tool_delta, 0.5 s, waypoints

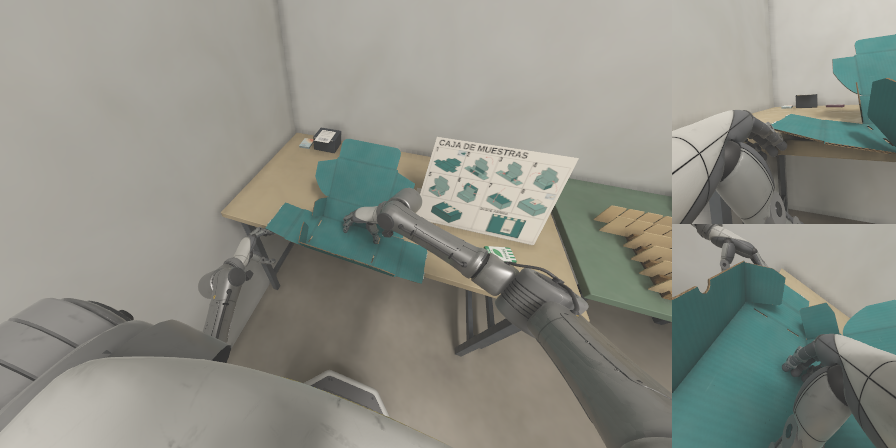R 88 641 496, -1 100 2, -85 -2 53, 100, tips 9 -6 133, 25 108 135, 7 110 135, -11 109 131. L -239 685 477, 54 70 47, 19 44 -88, 88, tips 10 1 133, 24 -103 135, 7 -104 136, -11 -104 131. Base. Camera 1438, 0 76 65, 100 0 0

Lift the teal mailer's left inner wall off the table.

R503499508503501499503t500499500i500500500m501503501r500500500 L548474455481506512510t499505501i500491499m500495500r500495500 B500500500
